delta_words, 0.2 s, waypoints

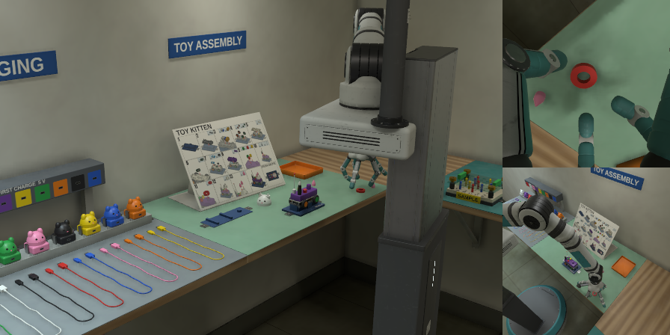R 411 768 2246, -1 100 -1, -73 0 68, 60, tips 0 -43 145, 112 -37 129, 21 29 137, -21 29 137, -112 -36 131. Base. Camera 811, 0 30 95, 100 0 0

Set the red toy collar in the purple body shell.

R right 3 down 18 away 3 tipaway 0 close 6t500506494i500500500m499498497r501499498l498500498 B500500500
